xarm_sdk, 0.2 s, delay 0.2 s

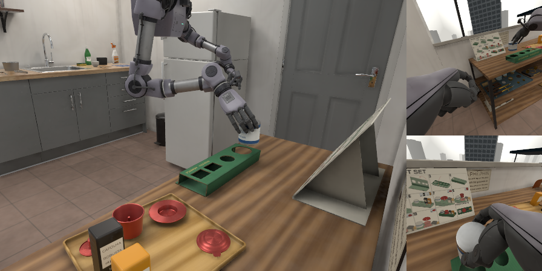R 403 -339 162, 52 15 -84, 28 -96 1, 67, tips 15 9 125, 24 89 126, 5 91 125, -14 84 122, -36 84 109. L 329 331 167, -13 -43 -89, -80 58 -16, 0, tips 33 -78 95, 26 -111 121, 5 -40 64, -11 -38 59, -27 -36 55. Base. Camera 338 -1257 435, -10 94 -34, 99 12 3
right.set_servo_cartesian([403.0, -339.3, 162.2, 179.6, -32.8, 16.7])
right.set_gripper_position(589)
right.move_thumb(14.7, 8.6, 124.8)
right.move_index(24.4, 89.4, 125.7)
right.move_middle(5.0, 90.9, 125.3)
right.move_ring(-14.1, 84.1, 121.8)
right.move_little(-35.9, 84.3, 109.1)
left.set_servo_cartesian([329.1, 331.4, 167.0, -169.9, -24.8, -129.9])
left.set_gripper_position(0)
left.move_thumb(32.6, -77.9, 94.6)
left.move_index(26.5, -110.6, 121.3)
left.move_middle(5.0, -40.1, 63.8)
left.move_ring(-11.3, -37.8, 58.5)
left.move_little(-26.8, -36.0, 54.7)
base.move(0.0, 0.0, 0.0)

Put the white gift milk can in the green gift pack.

right.set_servo_cartesian([381.5, -308.5, 127.7, 179.8, -32.8, 29.1])
right.set_gripper_position(459)
right.move_thumb(17.8, 38.6, 120.6)
right.move_index(23.4, 74.1, 125.6)
right.move_middle(5.0, 78.6, 124.1)
right.move_ring(-14.2, 81.4, 121.6)
right.move_little(-36.3, 84.3, 109.1)
left.set_servo_cartesian([329.9, 331.1, 167.0, -169.8, -24.8, -129.9])
left.move_thumb(32.5, -78.1, 94.8)
left.move_index(26.4, -110.6, 121.3)
left.move_middle(5.0, -39.5, 63.8)
left.move_ring(-11.1, -37.9, 58.4)
left.move_little(-26.7, -36.6, 54.8)
base.move(0.1, -0.3, 0.0)
